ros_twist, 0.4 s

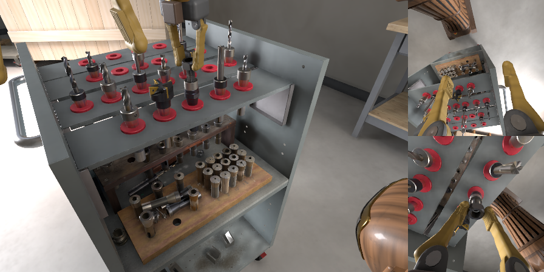R 597 -56 458, 2 -5 -100, -94 -35 0, 29. L 391 184 584, -3 0 -100, 0 100 0, 100. Camera 152 210 654, 65 -44 -62, -57 -82 -2

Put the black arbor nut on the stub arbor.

right_twist: {linear: {x: 0.004, y: -0.006, z: -0.003}, angular: {x: 0.20, y: 0.08, z: -0.02}}
right_gripper: {position: 0.000}
left_twist: {linear: {x: 0.000, y: 0.000, z: 0.000}, angular: {x: 0.00, y: 0.00, z: 0.00}}
left_gripper: {position: 0.100}
